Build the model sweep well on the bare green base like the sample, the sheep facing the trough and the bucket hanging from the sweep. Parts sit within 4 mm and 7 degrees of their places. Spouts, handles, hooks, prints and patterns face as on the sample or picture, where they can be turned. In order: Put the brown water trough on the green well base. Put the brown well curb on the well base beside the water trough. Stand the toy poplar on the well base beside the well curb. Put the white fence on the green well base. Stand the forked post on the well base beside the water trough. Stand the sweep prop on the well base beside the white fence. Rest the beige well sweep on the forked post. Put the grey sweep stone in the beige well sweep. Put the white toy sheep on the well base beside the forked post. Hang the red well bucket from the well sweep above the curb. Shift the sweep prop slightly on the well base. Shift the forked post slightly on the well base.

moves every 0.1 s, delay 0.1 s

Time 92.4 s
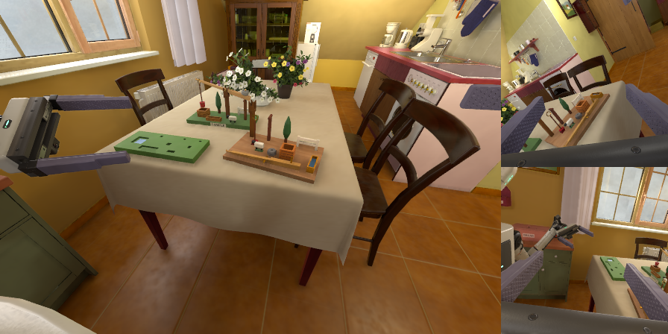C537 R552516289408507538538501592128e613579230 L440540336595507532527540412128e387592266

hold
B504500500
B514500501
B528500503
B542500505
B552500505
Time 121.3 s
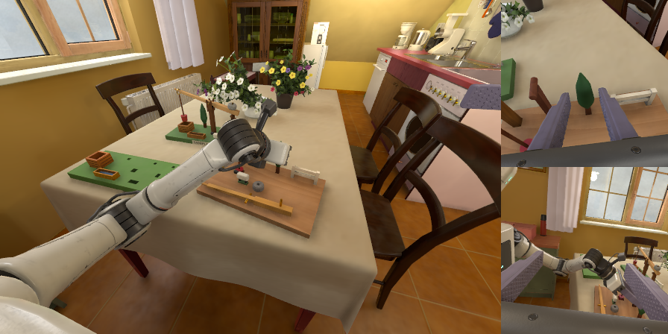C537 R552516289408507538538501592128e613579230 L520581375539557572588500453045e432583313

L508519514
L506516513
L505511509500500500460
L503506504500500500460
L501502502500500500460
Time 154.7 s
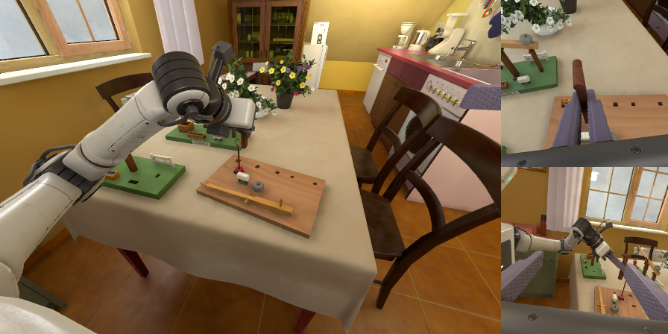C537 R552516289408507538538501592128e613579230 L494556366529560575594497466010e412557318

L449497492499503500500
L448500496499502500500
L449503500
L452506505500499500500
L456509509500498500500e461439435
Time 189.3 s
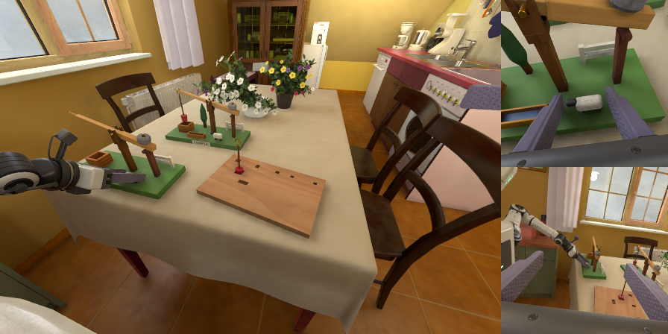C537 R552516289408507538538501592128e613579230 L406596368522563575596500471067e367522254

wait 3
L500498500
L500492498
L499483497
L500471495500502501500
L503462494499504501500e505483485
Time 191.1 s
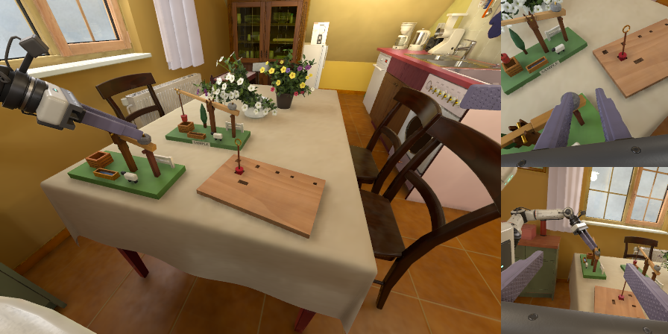C537 R552516289408507538538501592128e613579230 L426556363553566553569503428036e366528260

L531496514499518500500
L532500514499518501500
L531504514500517501500
L531507514501517500500
L531511512500517500500
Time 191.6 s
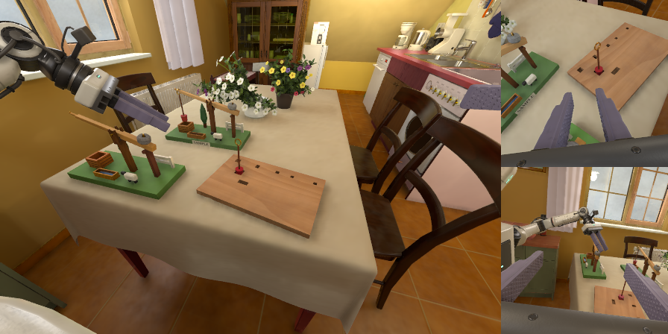C537 R552516289408507538538501592128e613579230 L444554371568567529537502407036e375540287

L532515510500518501500
L533518509500518502500
L533520509500517502500
L533521508499517501500
L533522506499517501500
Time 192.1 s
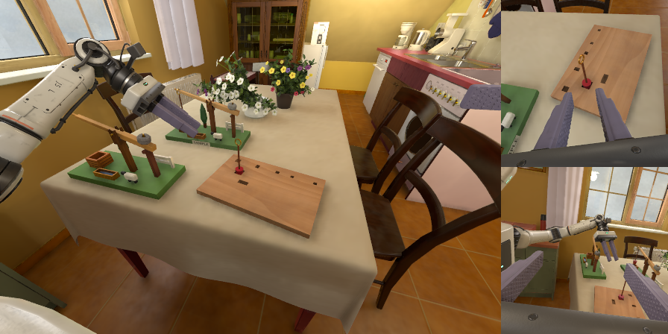C537 R552516289408507538538501592128e613579230 L462563377573569504503502400036e393548309

L533524506500517502500
L533525506500517502500
L530524504500514502500
L525522502500511501500
L517518501500506501500
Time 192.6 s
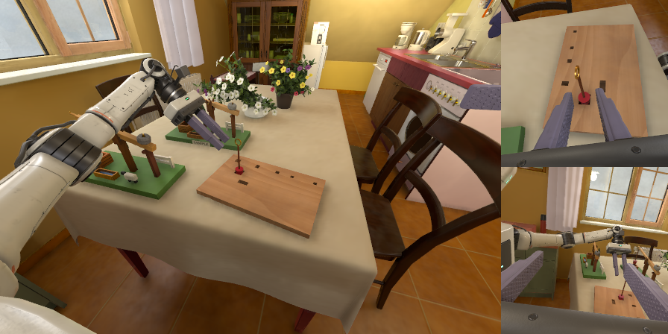C537 R552516289408507538538501592128e613579230 L480576379568570480471500404036e418548322

L511513500500503501500
L504506500
L501502501
hold
hold
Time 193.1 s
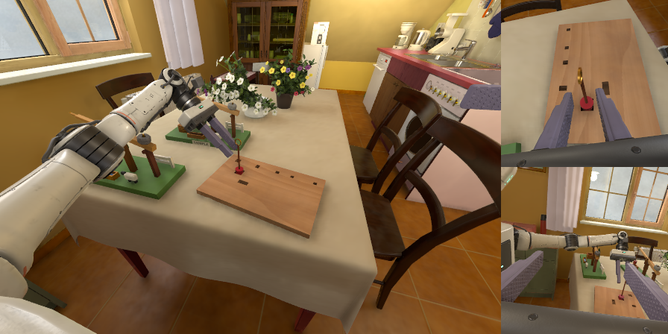C537 R552516289408507538538501592128e614579230 L486582380566571475465500406036e426548324

L504506498
L508513497
L512519496
L514521495
L512518495
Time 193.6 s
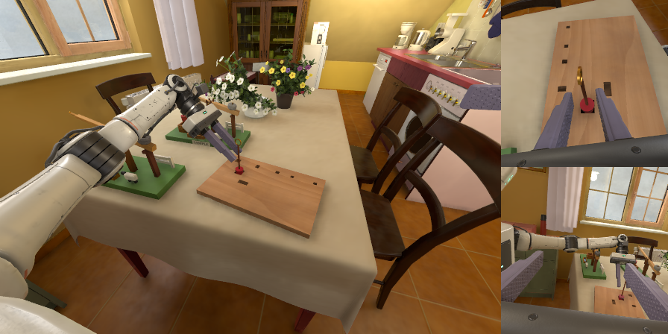C537 R552516289408507538538501592128e613579230 L488585379566571475465500406036e425551324

L508512497500500499464
L504506499
L502504499
L501501500
hold
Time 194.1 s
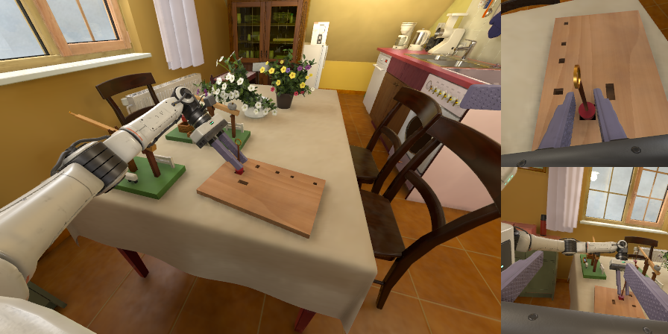C537 R552516289408507538538501592128e613579230 L493593377567570475465500406030e425555323

hold
hold
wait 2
L500491500
L499481499500499500500
L492471497500496501500
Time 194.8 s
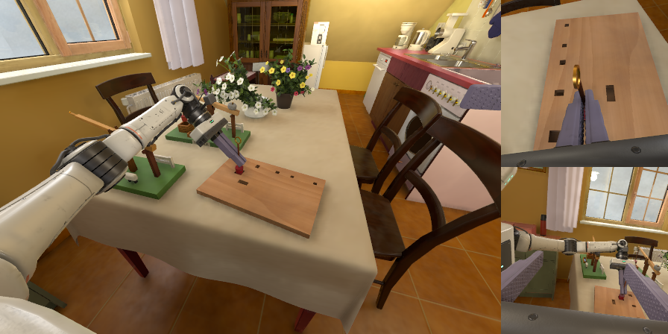C537 R552516289408507538538501592128e613579230 L493590377567570476465500406004e425555323

L483465493500493501500
L472464489499488500500
L464468486499485500500
L460472484499483501500
L458476484499482501500
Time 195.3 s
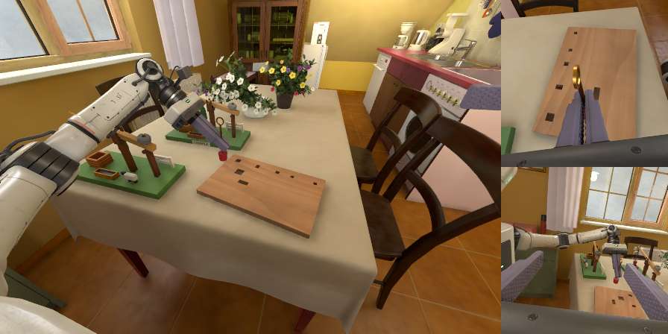C537 R553516289408507538538501592128e613579230 L481574373569572488482500402004e407552317

L456480485499482501500e450488462
L453484486499482500500e454482460
L451488487499482500500
L450491488500483501500
L448494490500483501500
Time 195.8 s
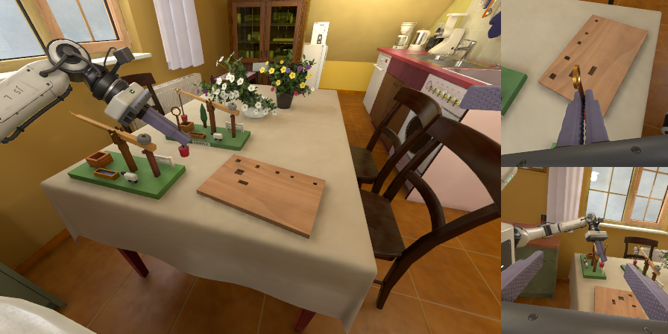C537 R553516289408507538538501593128e613579230 L454563364567573514521499402004e380544295

L446497491500482501500
L445499494500481500500
L445500497500482500500e488477454
L445502500500482500500
L444503503500482500500
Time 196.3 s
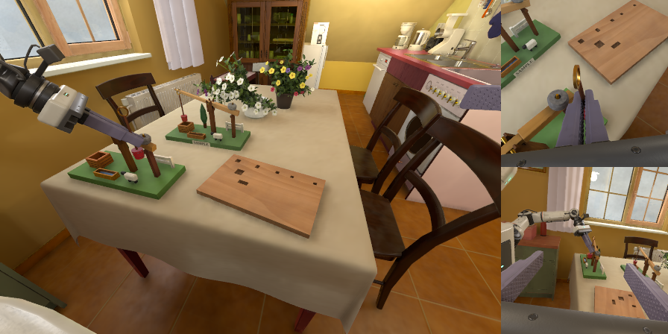C537 R552516289408507538538501592128e613579230 L424562361558573536553499415004e367529267

L444504505500481501500
L444504506500481500500
L444505508500481500500
L444506510500481500500
L446507512500482501500
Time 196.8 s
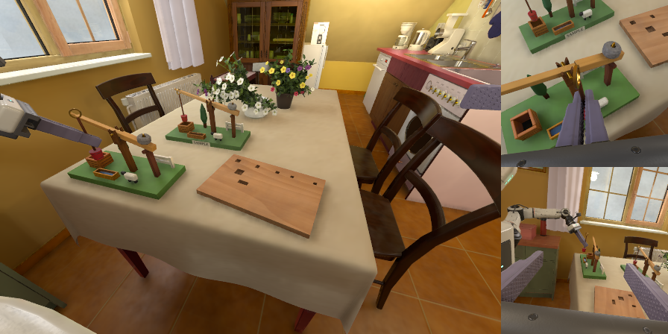C537 R552516289408507538538501592128e613579230 L393564364542572554580499440004e366523253

L448507515501482501500
L451508519501481500500
L455509524501481500500e500503512
L462511532502481501500
L470511539502482501500
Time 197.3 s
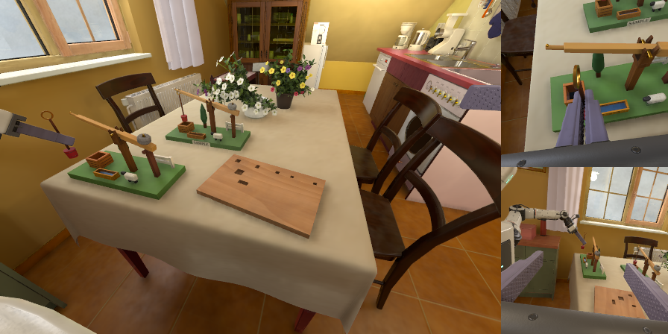C537 R553516289408507538538501592128e613579230 L366569374521572567596499470004e366523254

L483510540501486501500
L494508537501491501500
L501505529501495500500
L505502519501498500500
L505500509
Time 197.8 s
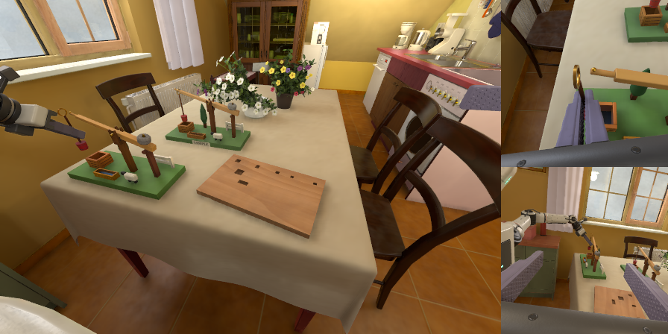C537 R552516289408507538538501592128e613579230 L360573392508571570599500489004e368528270

hold
L501500500
hold
L501500500
L504501499
L506503498500499500500
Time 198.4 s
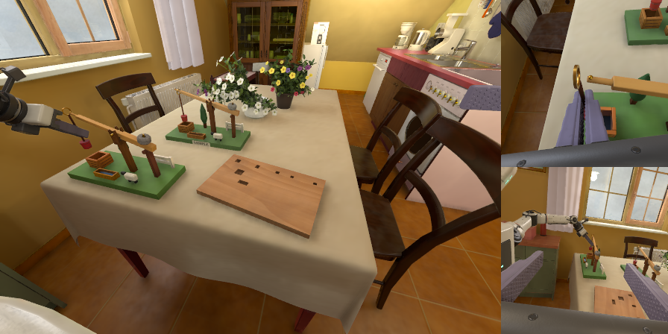C537 R552516289408507538538501592128e613579230 L361573394508570571599500489004e369529272

L508503497
L509502497
L508502498
L508504498
L506505498
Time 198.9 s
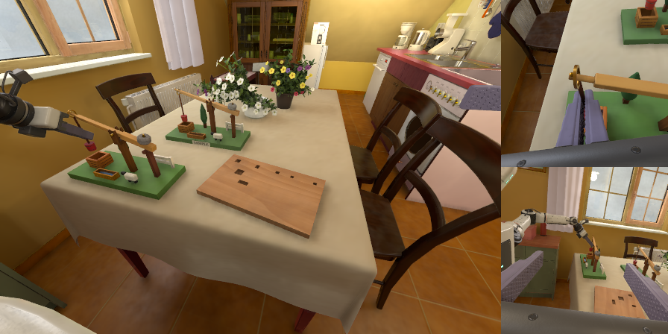C537 R552516289408507538538501592128e613579230 L365575392507570571599500490004e368527270

L504506498
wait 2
L500500500
hold
L500500501500500500522
hold
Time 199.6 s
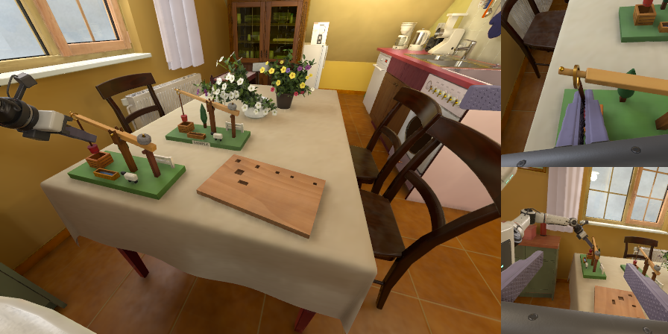C537 R552516289408507538538501592128e613579230 L367577392507570571599500490004e368526269

L500500500
hold
hold
hold
hold
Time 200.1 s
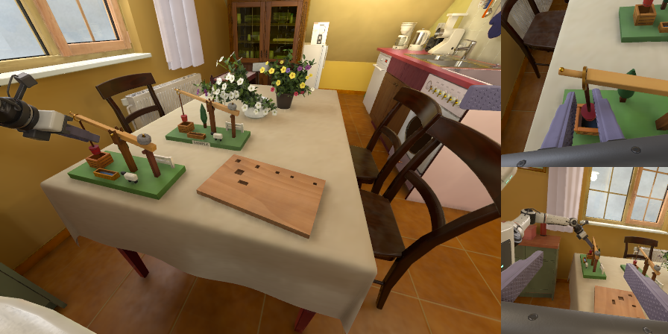C537 R552516289408507538538501592128e613579230 L367577392507570571599500490026e368526269

hold
hold
hold
hold
L503501499
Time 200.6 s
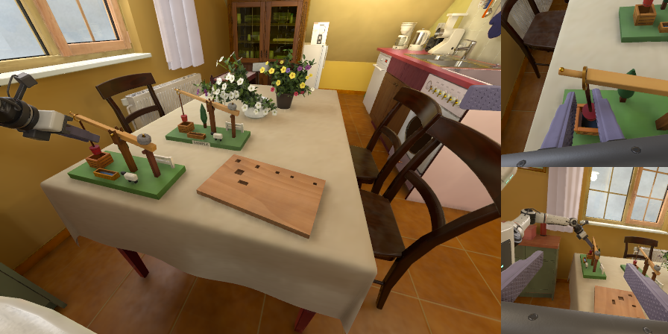C537 R552516289408507538538501592128e613579230 L367577392507570571599500490026e368526269

L506502498500500500474
L505502498
hold
hold
hold
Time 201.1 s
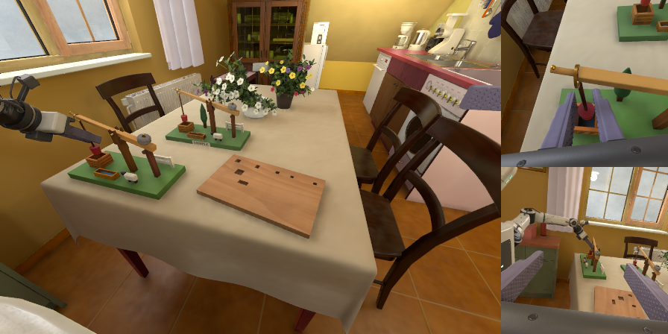C537 R552516289408507538538501592128e613579230 L369577391507570571599500490018e368525269

hold
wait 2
L498499501
L496498502
L495498502
L496499501
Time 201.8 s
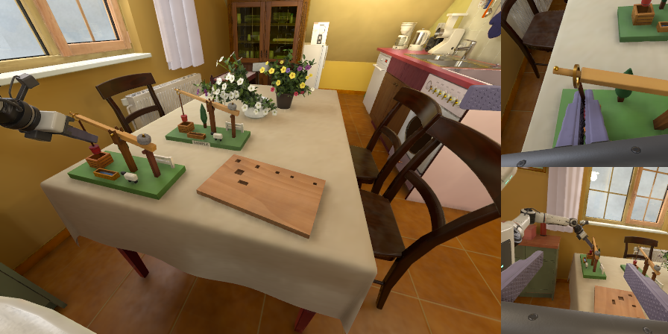C537 R552516289408507538538501592128e613579230 L368577392507570571599500490004e368526269

L498500500
hold
L499500500
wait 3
L500500500500500500522
hold
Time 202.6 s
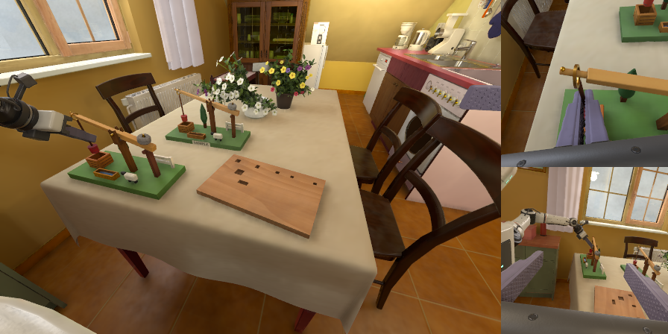C537 R552516289408507538538501592128e613579230 L367577392507570571599500490004e368526269

hold
hold
hold
hold
hold
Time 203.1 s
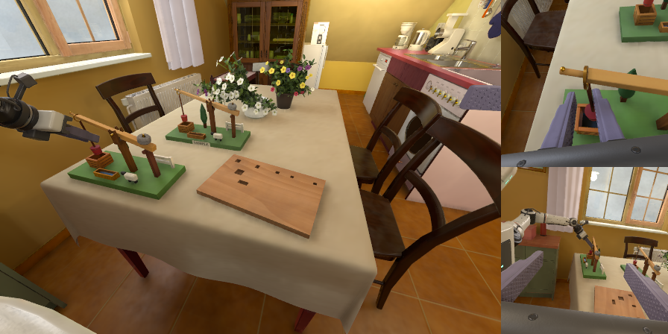C537 R552516289408507538538501592128e613579230 L367577392507570571599500490026e368526269

hold
hold
hold
L499496500
L498492500
